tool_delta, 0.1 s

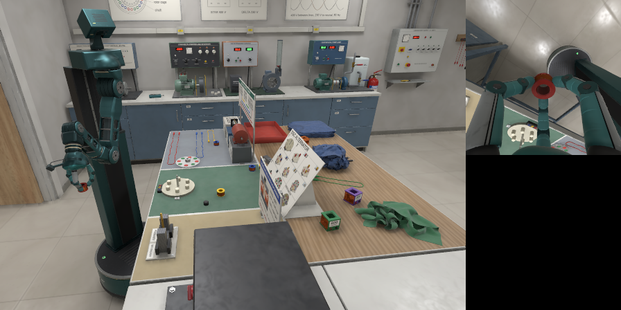R -658 605 991, 0 100 0, -25 0 97, 33, tips 0 -26 151, 22 13 152, -21 12 152. Base. Camera 752, 0 42 91, 100 1 0

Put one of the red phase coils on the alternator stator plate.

R472509506500499488485t500517493i470492485m529488484 B500500500
